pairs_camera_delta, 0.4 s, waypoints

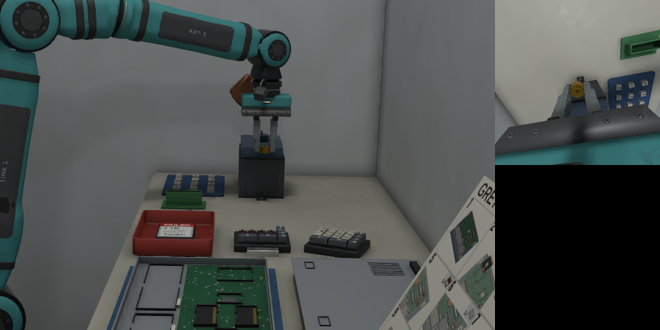R 40 -43 1901, -2 98 21, -100 -1 -5, 24. Camera 501, 2 -98 -21

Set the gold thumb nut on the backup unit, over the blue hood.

position x=-2 y=-46 z=+54 rotation rx=+1.1 ry=-46.9 rz=-10.3 grip=-23
